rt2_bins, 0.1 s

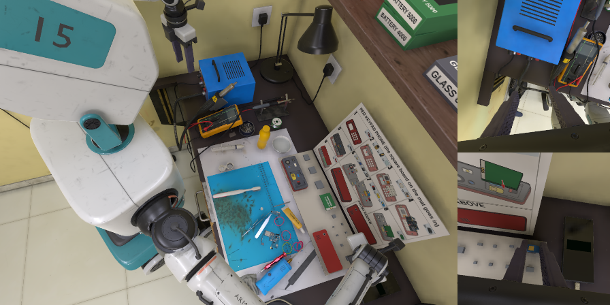R 464 -629 30, 38 -20 -90, -44 -90 1, 24. L 423 259 250, 0 0 -100, 0 -100 0, 60. Base. Camera 82 -364 898, 31 33 -89, 75 -66 2

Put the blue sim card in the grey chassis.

0 127 128 128 123 117 128 213 128 128 128 128 128 128 135 128 128 128
